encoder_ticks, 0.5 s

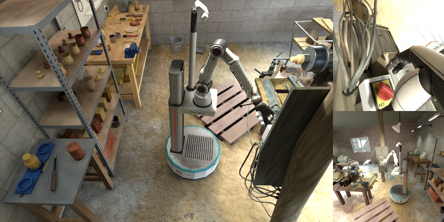R joints 15 6 135 75 -44 -157, 528 -337 248, 16 -99 0, 68 11 -73, 115, tips 21 -2 176, 34 134 178, 9 134 178, -14 57 94, -30 56 85. Torso joints 574. Base. Camera 76 -1330 1387, -18 67 -72, 98 20 -5
2223,2119,3586,2897,1543,265,115,21,-2,176,34,134,178,9,134,178,-14,57,94,-30,56,85,574,0,0,2048

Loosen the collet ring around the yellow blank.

2120,2098,3635,2967,1429,409,115,21,-2,176,34,134,178,9,134,178,-14,57,93,-30,56,85,574,0,0,2048
